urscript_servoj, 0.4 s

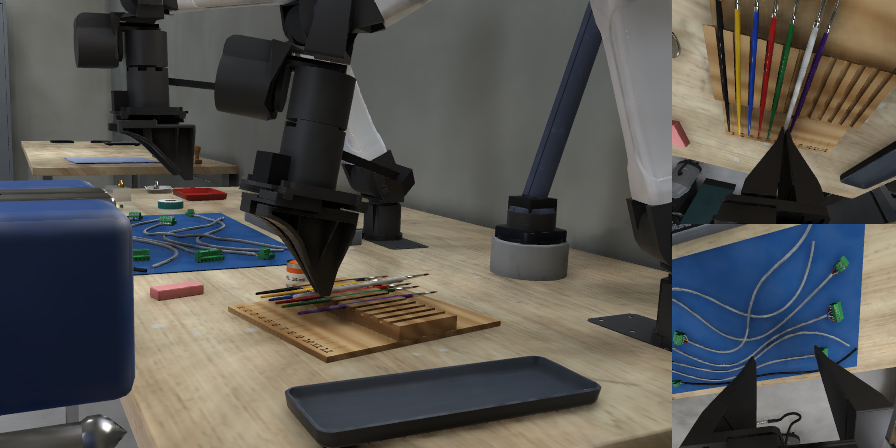R joints 1 26 73 82 90 1, 396 -296 116, -3 -1 -100, 0 100 -1, 75. L joints 30 16 103 52 97 40, 352 123 39, 19 3 -98, -19 98 -1, 2. Camera 624 728 197, -42 -90 -15, -91 42 3
servoj([0.0123, 0.4539, 1.2809, 1.4346, 1.5776, 0.0123]) # right
rq_move(0) # right
servoj([0.5202, 0.2864, 1.8015, 0.9001, 1.6884, 0.7062]) # left
rq_move(249) # left

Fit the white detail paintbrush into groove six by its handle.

servoj([0.5294, 0.3049, 1.8119, 0.8773, 1.6905, 0.7094]) # left
rq_move(255) # left
